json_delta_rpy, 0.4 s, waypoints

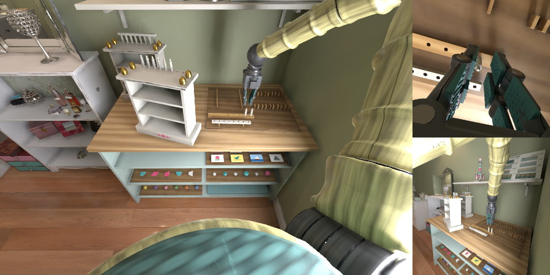R 716 -546 109, 0 0 -100, -45 -89 0, 20. Base. Camera 123 -35 614, 62 -28 -73, -42 -91 0

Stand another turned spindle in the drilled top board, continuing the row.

{"arm": {"position": {"x": -0.2, "y": -0.9, "z": -31.4}, "rotation": {"roll": -0.2, "pitch": 0.0, "yaw": -0.5}}}
